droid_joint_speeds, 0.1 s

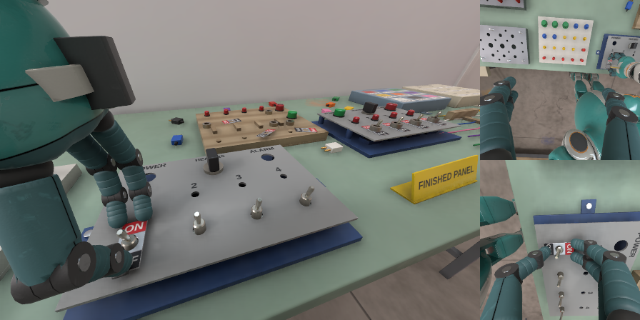R joints 95 25 -76 112 86 -91 106, 306 40 52, -1 -5 -100, 100 0 -1, 29, tips 0 -23 145, 12 24 146, -12 24 146. L joints 16 138 24 103 -37 99 -59, 306 315 391, 0 0 -100, 0 -100 0, 126, tips 0 75 145, 12 -74 147, -12 -74 147. Torso joints 471. Base. Head -18 33. Camera 193 -27 182, 80 -26 -55, -30 -95 0

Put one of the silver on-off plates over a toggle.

[0.00, 0.00, 0.00, 0.00, 0.00, 0.00, 0.00, 0.89, 0.000, -0.017, 0.009, 0.000, 0.010, 0.009, 0.000, 0.010, 0.009, 0.00, 0.00, 0.00, 0.00, 0.00, 0.00, 0.00, 0.00, 0.000, 0.000, 0.000, 0.000, 0.000, 0.000, 0.000, 0.000, 0.000, 0.000, 0.000, 0.000, 0.00, 0.00, 0.00]
